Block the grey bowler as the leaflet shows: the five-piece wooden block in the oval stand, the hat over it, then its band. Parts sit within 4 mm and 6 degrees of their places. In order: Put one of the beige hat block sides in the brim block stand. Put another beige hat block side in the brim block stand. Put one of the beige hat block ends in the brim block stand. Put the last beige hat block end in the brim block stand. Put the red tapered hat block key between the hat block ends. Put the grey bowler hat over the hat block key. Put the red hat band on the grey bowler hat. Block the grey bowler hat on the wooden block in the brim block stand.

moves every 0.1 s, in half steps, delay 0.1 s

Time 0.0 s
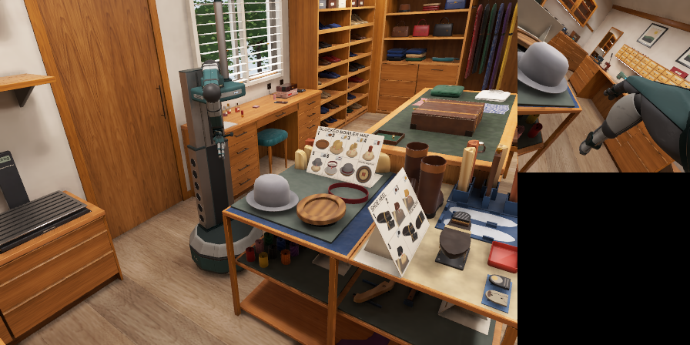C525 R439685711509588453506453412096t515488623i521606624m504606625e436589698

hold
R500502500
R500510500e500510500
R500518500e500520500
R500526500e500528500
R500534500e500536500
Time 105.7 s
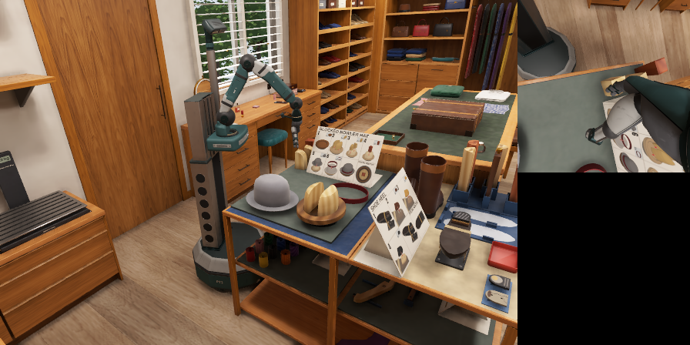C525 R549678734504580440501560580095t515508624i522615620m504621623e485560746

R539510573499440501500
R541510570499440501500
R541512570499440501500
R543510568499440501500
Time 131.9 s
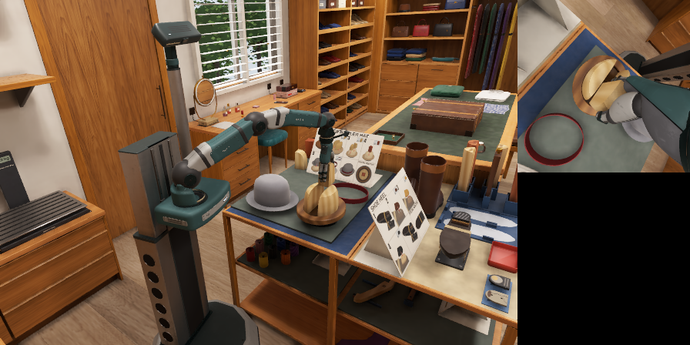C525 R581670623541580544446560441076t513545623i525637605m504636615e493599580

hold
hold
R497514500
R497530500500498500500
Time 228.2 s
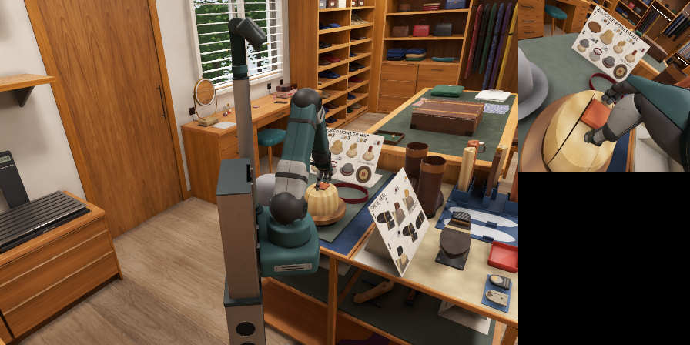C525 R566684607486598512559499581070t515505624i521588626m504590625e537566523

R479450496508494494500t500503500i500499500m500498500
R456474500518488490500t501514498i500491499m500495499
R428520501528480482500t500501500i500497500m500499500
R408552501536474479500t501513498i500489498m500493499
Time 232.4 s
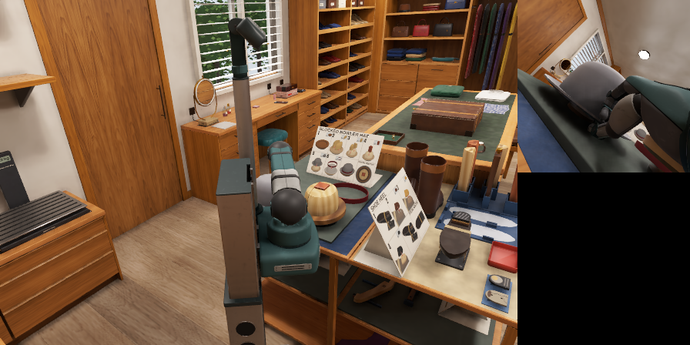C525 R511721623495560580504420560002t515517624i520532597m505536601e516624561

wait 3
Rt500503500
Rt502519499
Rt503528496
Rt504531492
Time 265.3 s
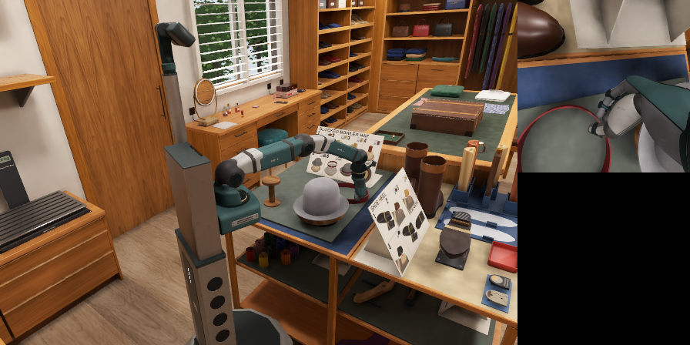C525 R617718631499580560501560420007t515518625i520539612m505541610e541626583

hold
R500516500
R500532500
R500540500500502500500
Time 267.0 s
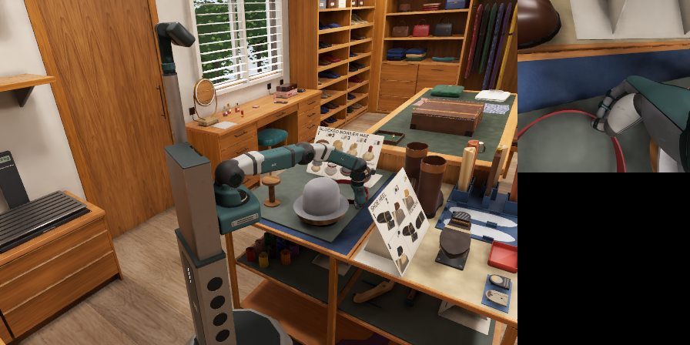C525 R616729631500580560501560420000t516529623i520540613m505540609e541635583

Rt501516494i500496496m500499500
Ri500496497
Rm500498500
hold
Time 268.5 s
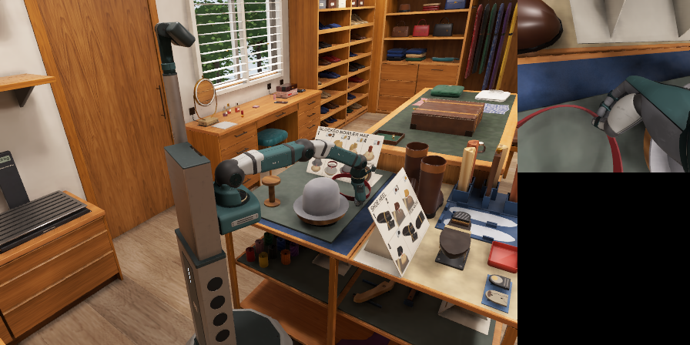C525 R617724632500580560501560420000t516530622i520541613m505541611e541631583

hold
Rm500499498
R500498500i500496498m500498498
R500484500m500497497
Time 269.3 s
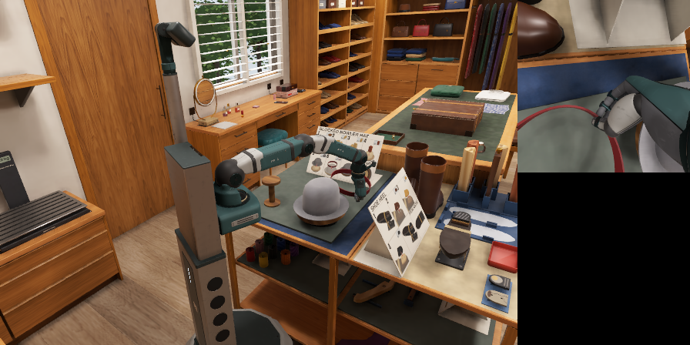C525 R617716632499580560501560420000t516530622i520541613m505541610e541624583

R494400494501486499500
R490396490501478499500
R487400488501468496500
R483412483503456494500
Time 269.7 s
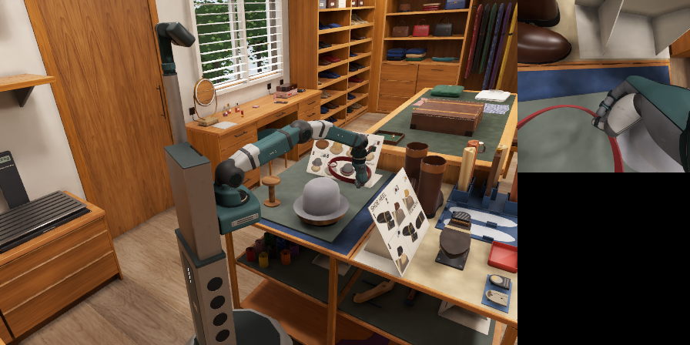C525 R615696630494579560510561421000t516530622i520542613m505540609e538608580

R480426481501448493500
R478448479501444493500
R478466479500444492500
R478480479498444493500
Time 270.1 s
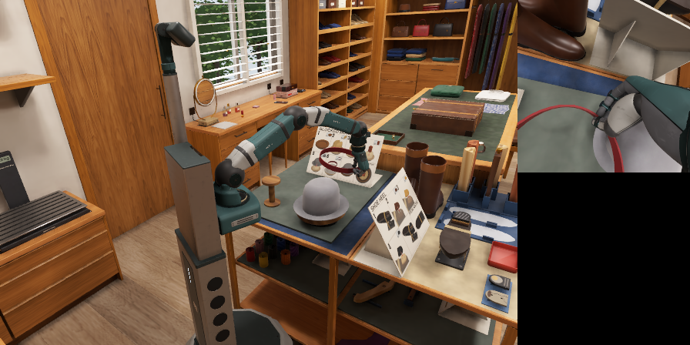C525 R610680626478580556541560431000t516530622i520542613m505540609e532593576

R477488481497444492500
R477494484498444490500
R475494482498444490500
R475494482495444490500
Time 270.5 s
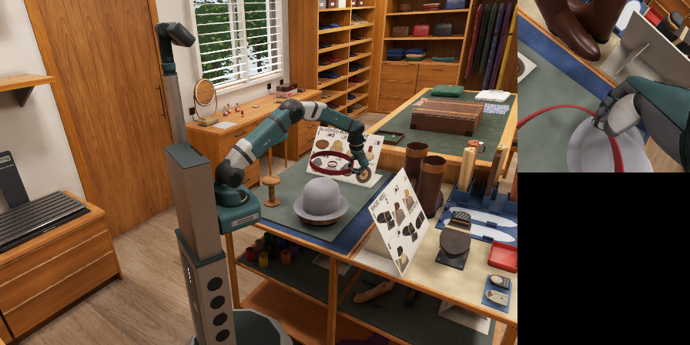C525 R605677622462582542569555454000t516530622i520542613m505540609e529585573

R475496482495444490500
R474496484494446489500
R474494484494446489500
R476496485494450489500
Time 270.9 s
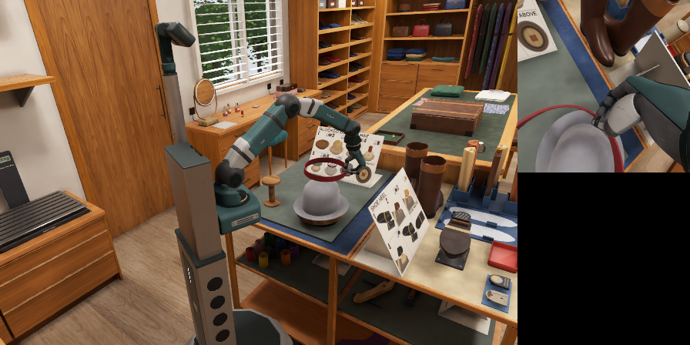C525 R599676617456587522586548485000t516530622i520542613m505540609e525580570

R478498488495458490500
R484496491496470493500
R489496495497480497500
R494500497499490499500
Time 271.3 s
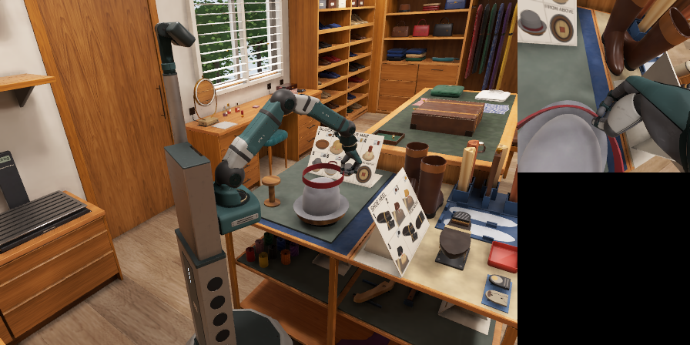C525 R595675614458591505590541511000t516530622i520542613m505540609e521575569

R499500499500496500500
R500500500
hold
hold
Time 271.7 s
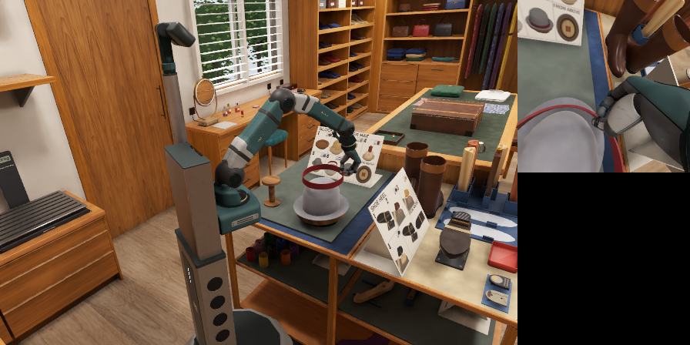C525 R594675613459591502590541515000t516530622i520542613m505540609e520575569

hold
R500514500500502500500
R500532503
R500544503500502500500
R500546500
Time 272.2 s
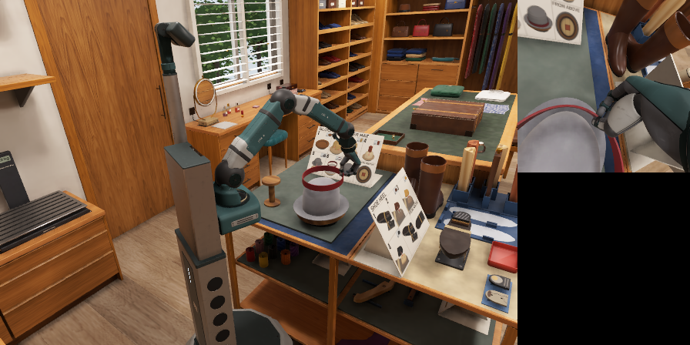C525 R594679614458591503590541514000t516530622i520542613m505540609e521576569

R499542499
R500534500
R500528500
R500522500
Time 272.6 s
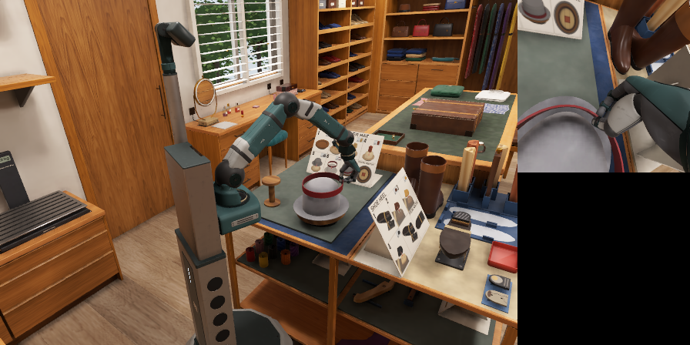C525 R594687614458591503590541514000t516530622i520542613m505540609e524580571

R499514499
hold
R500500500
hold
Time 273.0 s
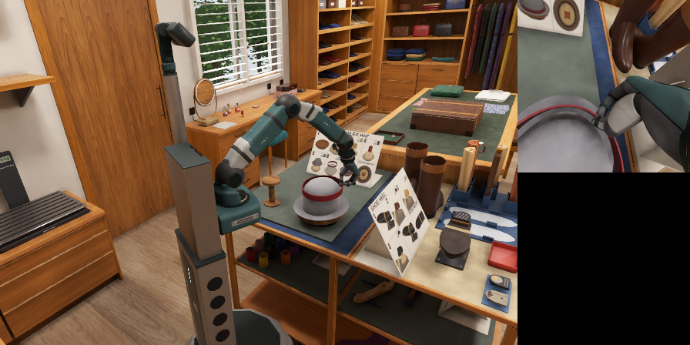C525 R594691614459591503590541514000t516530622i520542613m505540609e525581571

Rt500499501i500503503m499505505
Rt499499501i500507504m499506505
Ri499507504m499506505
Rt498500500i499507504m499507505
Rt499500500i500507503m499507504
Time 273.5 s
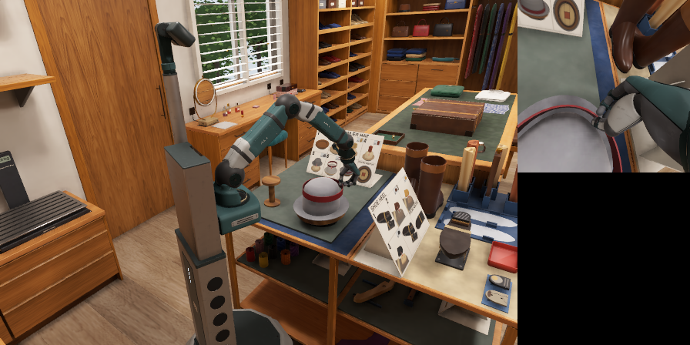C525 R594691614459591503590541514002t515529623i520547617m504545614e525581571

Rt501500500i501504502m500507504
Ri501502502m500506504
hold
hold
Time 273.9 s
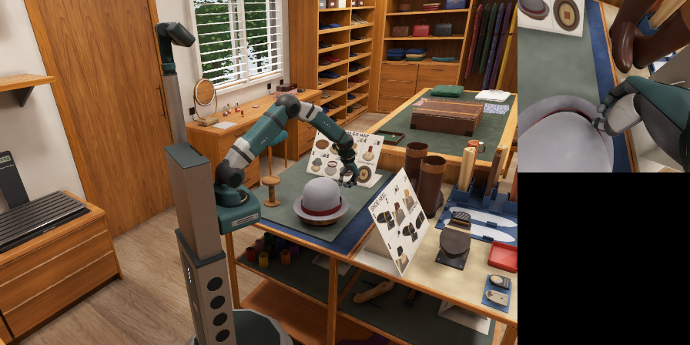C525 R594691614459591503590541514009t515529623i520553620m504553619e525581571

Ri501501501m500502502
Rm500502502
Ri500501501
Ri500501501m500502502
R500498500i500501501
R500488500i500502501m500502502
R500474500i500502501m500502502
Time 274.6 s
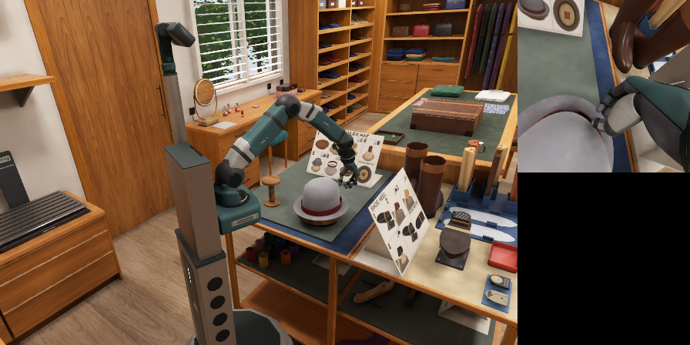C525 R594690614459591503590541514013t516529623i521555623m504558624e525581571

R500458500i500502501
R500448500i500501501
R500446500i500501501
R500448500500500500500i500501501
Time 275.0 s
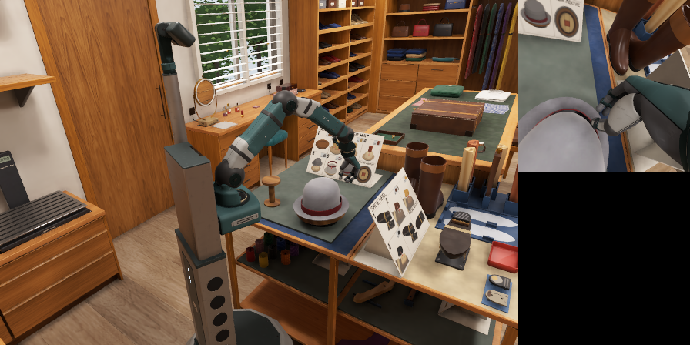C525 R594681614459591503590540514015t516529623i521557624m504560625e523577570

R500458500i500502501
R500470500i500502501
R500486500
hold
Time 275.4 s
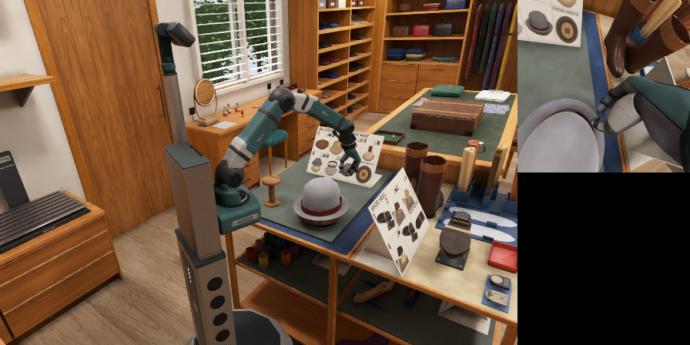C525 R594673614459591503590540514016t516529623i521559625m504560625e520574568

hold
hold
R501502499501508501500t499489501i500516500m500515500
R501504499503518503500t499477501i500528500m500525500
R503506497504530507500t499474501i500529500m500530500
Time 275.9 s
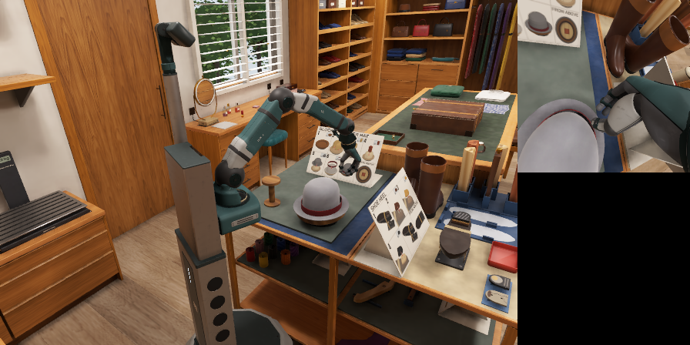C525 R594673614458591504591541512020t516527623i521562625m504562626e520574568

R504508496505540510500i500520500m500519500
R506510494506546511500m500510500
R506512494506552511500
R503512494506554511500
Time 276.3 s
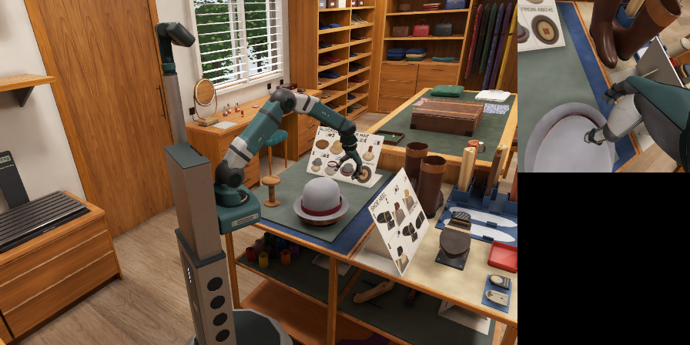C525 R595675614456588519588546489074t515502624i521592626m504591626e521575568

R503510494505554510500
R503510494505554510500
R503510494503554511500
R503510494503554511500
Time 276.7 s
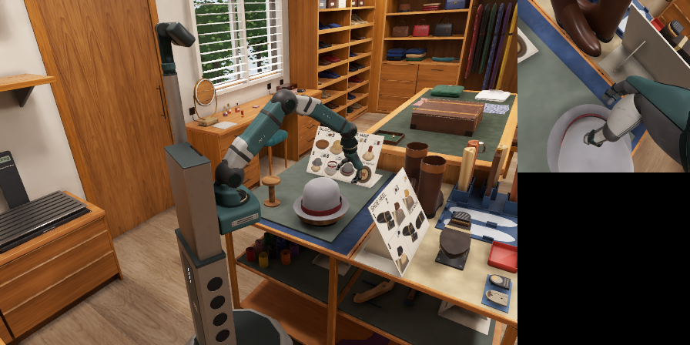C525 R596677613462583540573554458076t515501624i521592626m504592626e522576568

R503510497503554508500m500500499
R500512497502554510500
R500512497502554510500
R501510499500556508500
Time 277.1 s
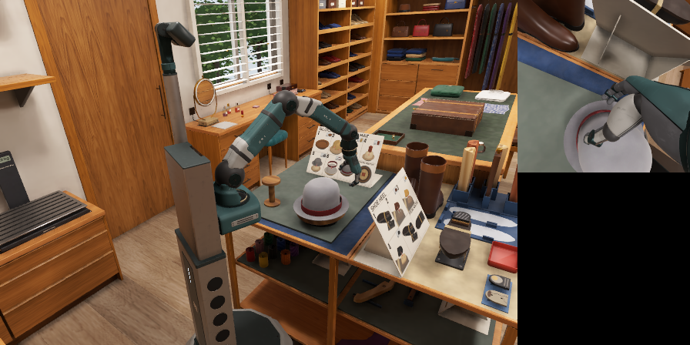C525 R597679613475580554546559434076t515501624i521592626m504592625e523577568

R501510499500556508500
R501510499499554507500
R501514499499552507500
R500532500497542506500
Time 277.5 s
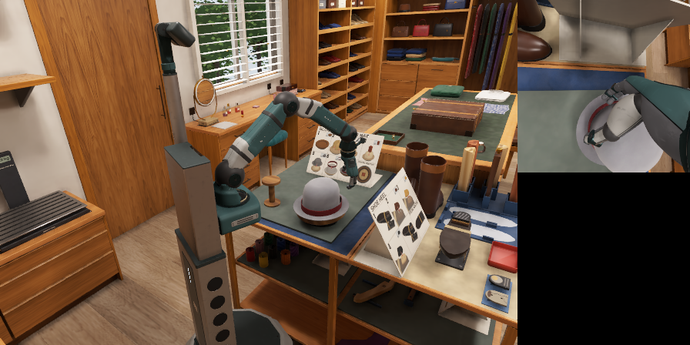C525 R598681613494579561513561422076t515501624i521592626m504592625e524578569

R500550500499528504500
R500550500499514501500
R500536500
R500518500
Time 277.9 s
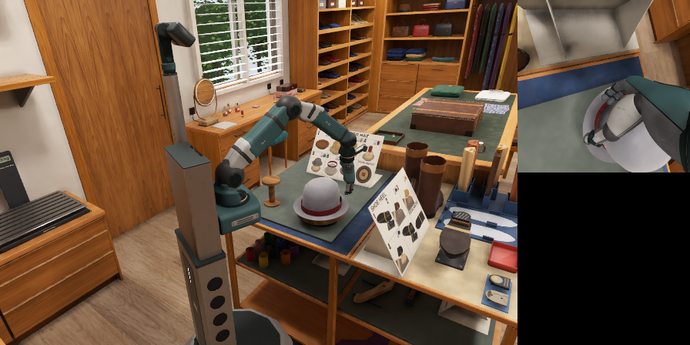C525 R598690613506580560492560420076t515501624i521592626m504592625e527583571

hold
hold
hold
R497516497
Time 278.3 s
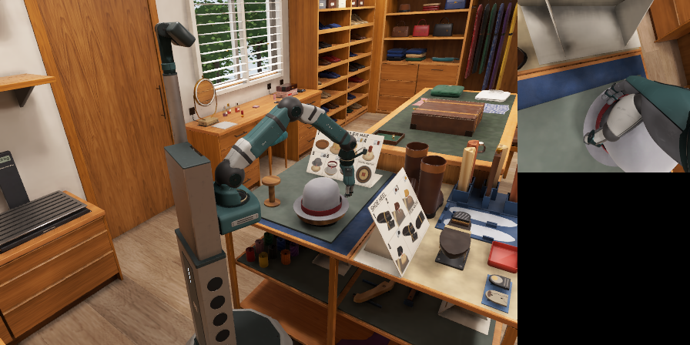C525 R598692613506580560493560420076t515501624i521592626m504592625e528584572

R496532496
R496540496
R496538496
R496528499
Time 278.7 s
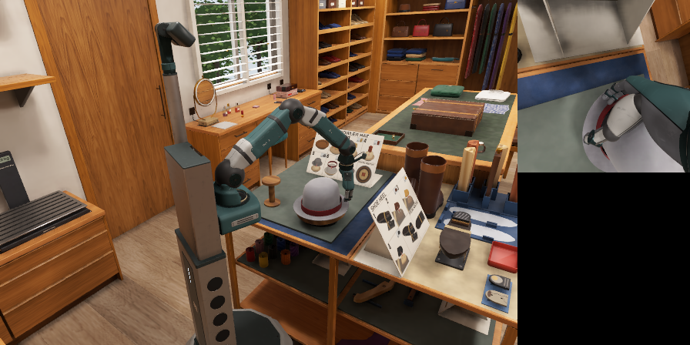C525 R597699612506580560493560420076t515501624i521592626m504592625e529586573

R496516504
R496508510
R498502514
R498500514
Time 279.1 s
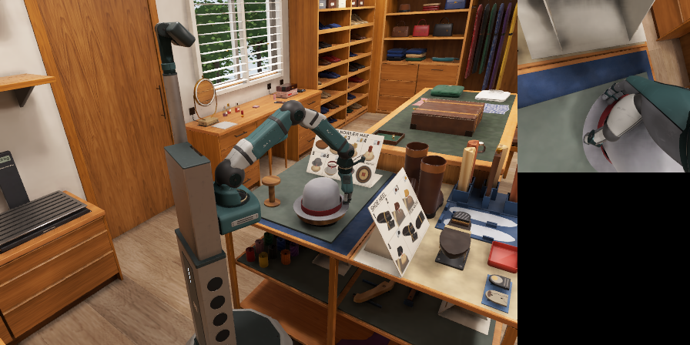C525 R597702614506580560493560420076t515501624i521592626m504592625e530588574

R498500514
R498498514
R497498511
R497500511
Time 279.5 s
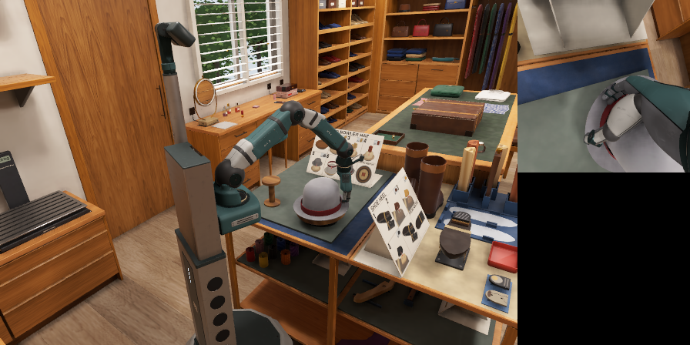C525 R596702617506580560493560420076t515501624i521592626m504592625e530589575

R497500511
R496500513
R495500511
hold
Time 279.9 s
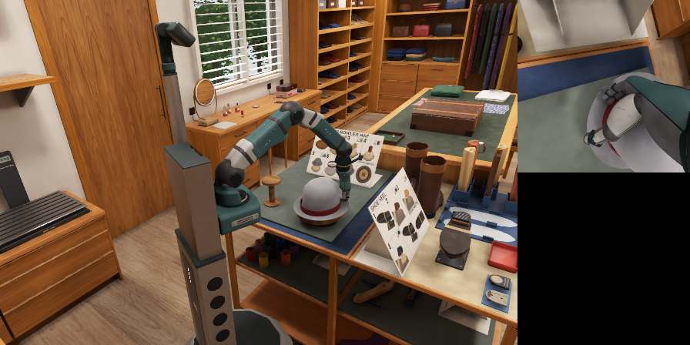C525 R595702619506580560493560421076t515501624i521592626m504592625e529589576

hold
hold
R506484500
R513466498
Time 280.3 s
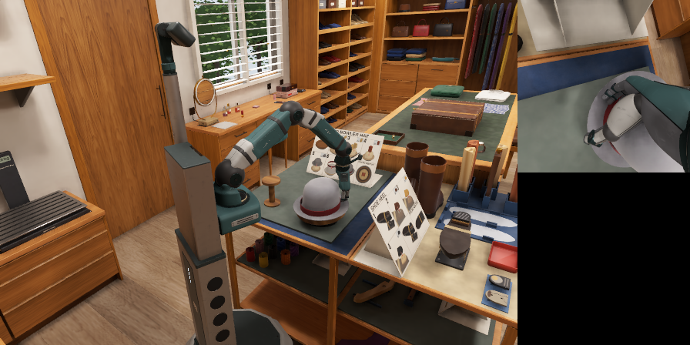C525 R595702620506580560493560420076t515501624i521592626m504592625e529589577

R513442498
R510422498
R507408498
R504404498500498500500
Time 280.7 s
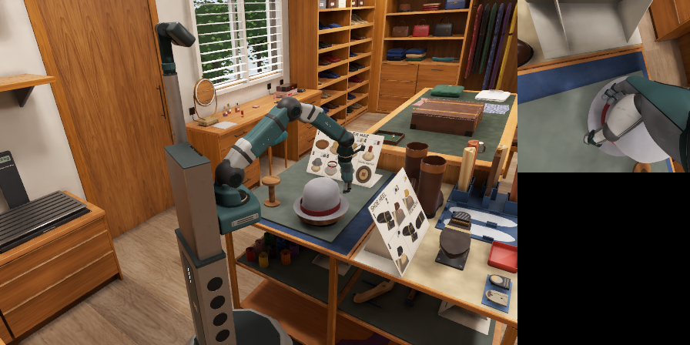C525 R598688619506580560493560421076t515501624i521592626m504592625e527585575

R493412496500484500500
R483428492500468500500
R474458489500454500500
R469484487499446501500
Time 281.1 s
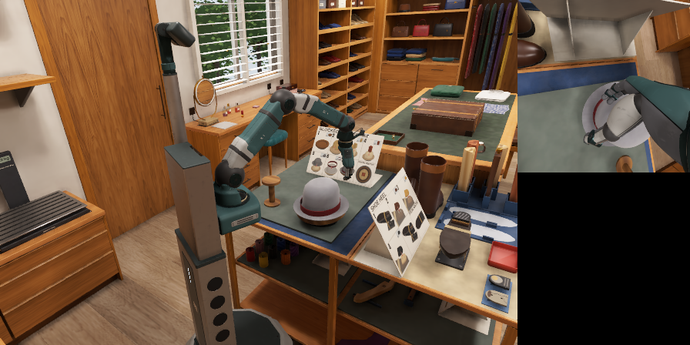C525 R595671618497580560506560421076t515501624i521592626m504592625e521576571

R467498485499442501500
R467498485500440500500
R466498487500442500500
R467496488500442500500
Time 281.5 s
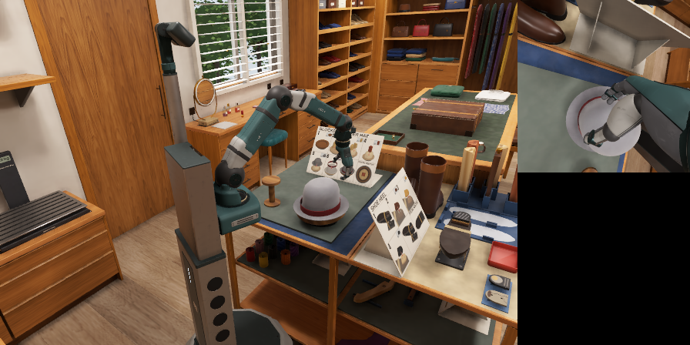C525 R587670615472580553538560430076t515501624i521592626m504592625e517572568

R467496488500442500500
R466496487500442500500
R464498488500442500500
R463498490499442501500
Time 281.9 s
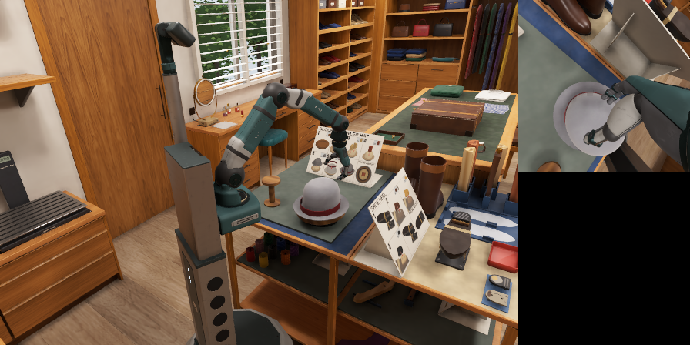C525 R579669612452580536564560452076t515501624i521592626m504592625e514569567

R464496491499442501500
R464496491500442500500
R463496490500442500500
R461498488500442500500
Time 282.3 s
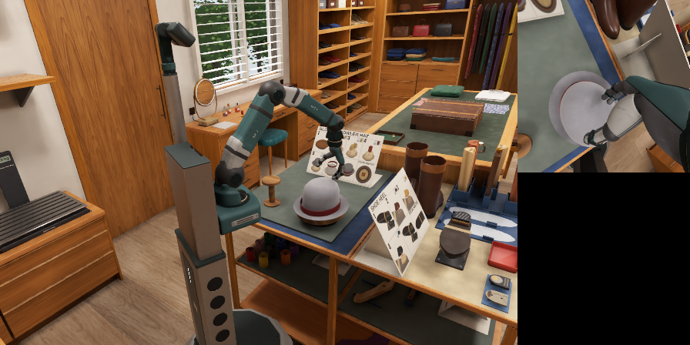C525 R571669609442580513578560484076t515501624i521592626m504592625e511566566

R463498490500442500500
R463496490499442501500
R460496490499442501500
R460496490500442500500
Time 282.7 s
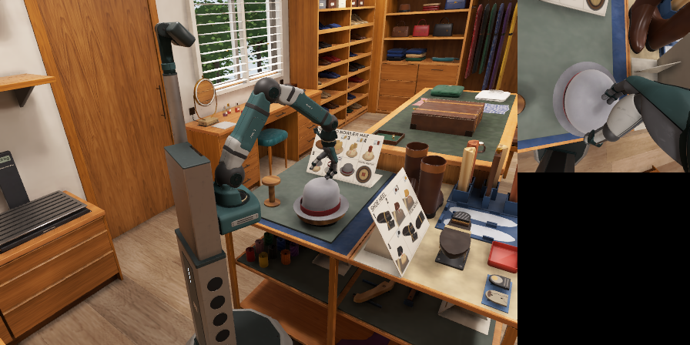C525 R563668606441580490579560514076t515501624i521592626m504592625e506563565

R460498490500442500500
R459498488500442500500
R459496488500442500500
R457496487499442501500
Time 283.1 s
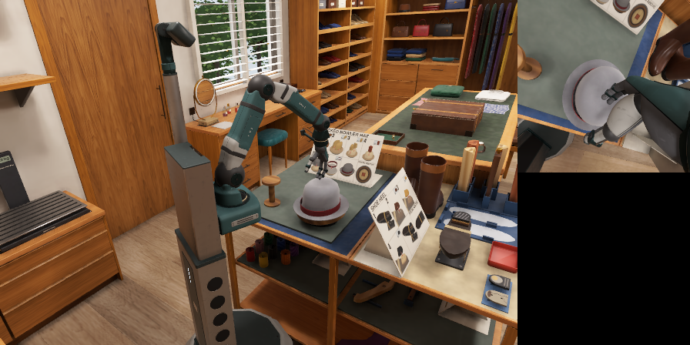C525 R554668602453580463563560550076t515501624i521592626m504592625e501560564

R456496488499444501500
R457498490500442500500
R457498487500442500500
R456500486499442501500
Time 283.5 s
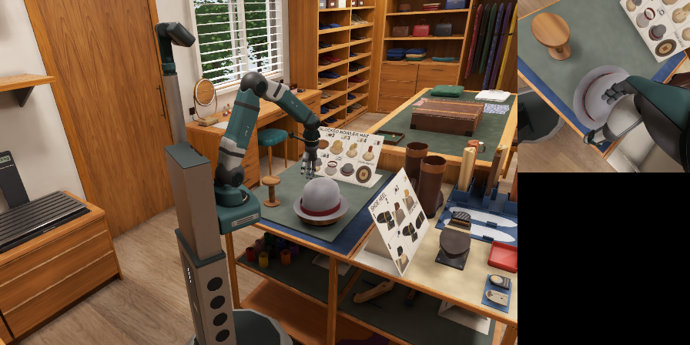C525 R545667599473580447537560572076t515501624i521592626m504592625e495557562

R459510486499444501500
R460526487500446500500
R464554488500452500500
R469580490500462500500
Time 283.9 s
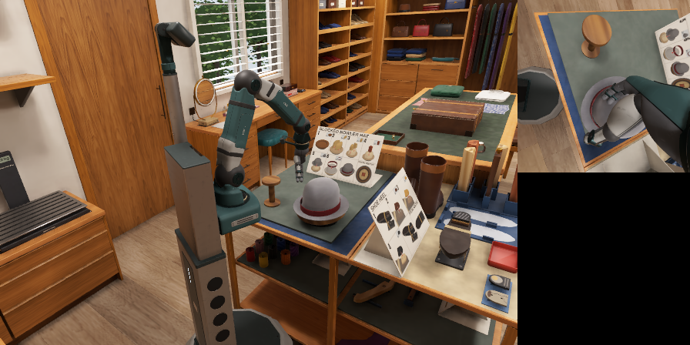C525 R537671596497580440505560580076t515501624i521592626m504592625e489555560

R481588493499476501500
R491580497500488500500
R497562497
R499540499
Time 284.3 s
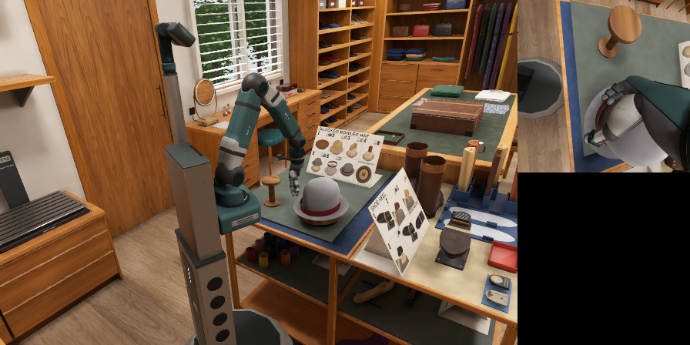C525 R534688595506580440492560579076t515501624i521592626m504592625e495559567

R500520500
hold
hold
hold
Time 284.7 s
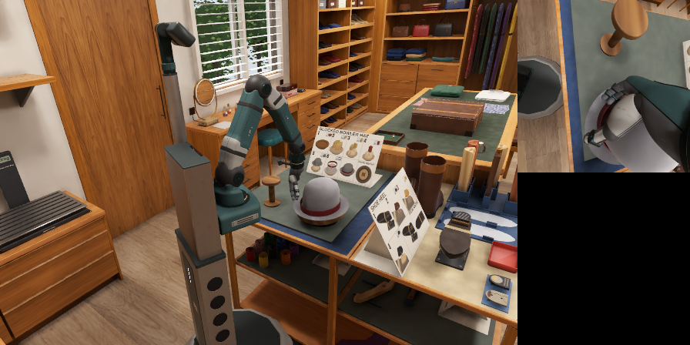C525 R534692595506580440492560580076t515501624i521592626m504592625e498561570

R503514503
R504530504
R503538506
R503536506
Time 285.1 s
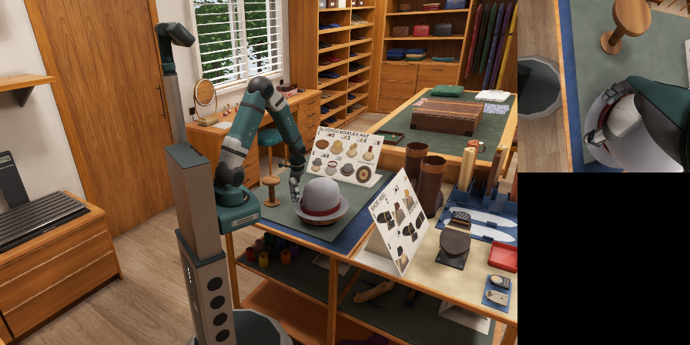C525 R535696596506580440492560580076t515501624i521592626m504592625e500563571

R504528501
R504520498500500500500
R504510493
R505502489
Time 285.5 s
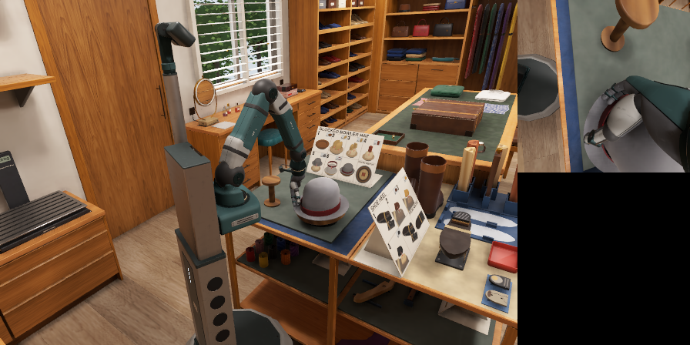C525 R535702596506580440492560579076t515501624i521592626m504592625e504566575

R505500486
R504500487
R504500487
R505500489
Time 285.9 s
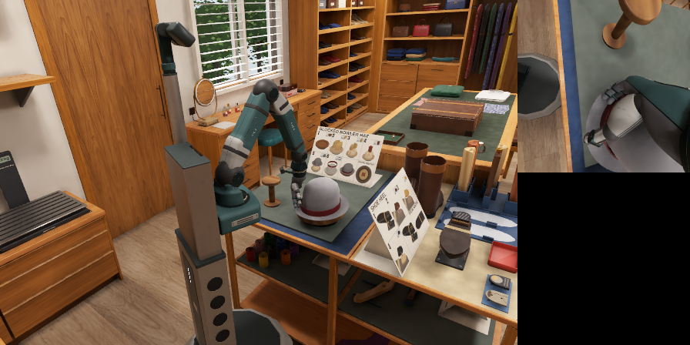C525 R536702593506580440492560580076t515501624i521592626m504592625e505566574

R505500489
R505500491
hold
hold
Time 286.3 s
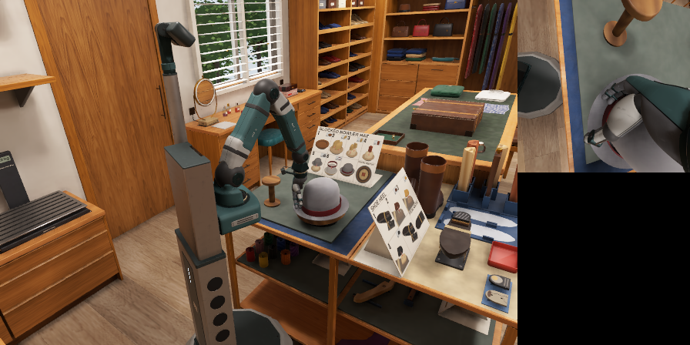C525 R537702591506580440492560580076t515501624i521592626m504592625e506566573

hold
R494484497
R487466496
R487444496
R487426499
